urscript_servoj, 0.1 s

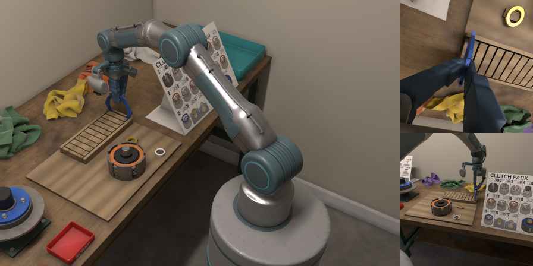R joints 0 55 61 0 64 -16, 741 2 112, -1 0 -100, -28 96 0, 6. Torso joints 167. Base. Camera -407 745 1108, 52 -55 -65, -69 -72 5
servoj([-0.0025, 0.9569, 1.0734, 0.0010, 1.1130, -0.2798])
rq_move(239)
set_torso([0.167])
set_base([0.000, 0.000, 0.0000])

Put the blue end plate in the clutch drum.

servoj([-0.0035, 0.9477, 1.0697, 0.0008, 1.1257, -0.2789])
rq_move(255)
